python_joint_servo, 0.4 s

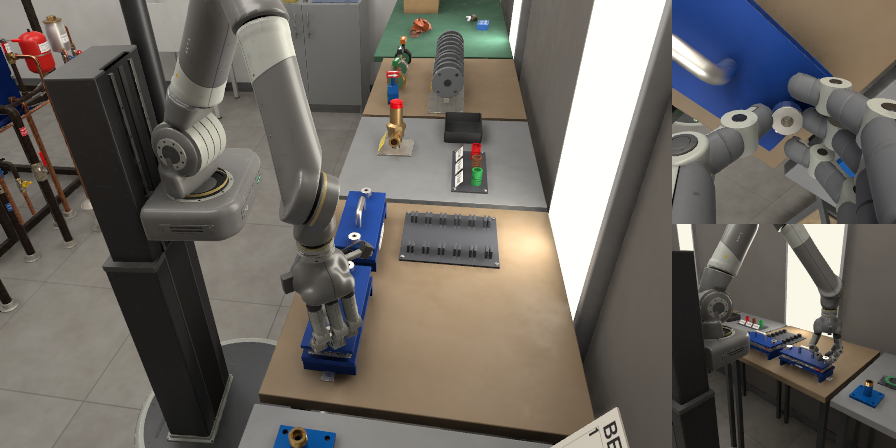R joints 17 22 -33 125 12 43 -19, 367 -303 949, 4 1 -100, 53 -85 1, 22, tips 0 -21 176, 30 12 176, 0 24 179, -30 12 176. Torso joints 784. Base. Camera 483 -961 1647, -11 81 -58, 99 9 -5
arm.servo_j([0.292, 0.392, -0.568, 2.183, 0.208, 0.748, -0.334])
arm.gripper.move(0.022)
arm.move_thumb(0.000, -0.021, 0.176)
arm.move_index(0.030, 0.012, 0.176)
arm.move_middle(0.000, 0.024, 0.179)
arm.move_ring(-0.030, 0.012, 0.176)
torso.move(0.784)
base.move(0.000, 0.000, 0.000)

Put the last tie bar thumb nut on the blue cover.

arm.servo_j([0.073, 0.477, -0.802, 2.163, 0.318, 0.815, 0.435])
arm.gripper.move(0.007)
arm.move_thumb(0.000, -0.011, 0.172)
arm.move_middle(0.000, 0.009, 0.174)
arm.move_ring(-0.030, 0.013, 0.176)
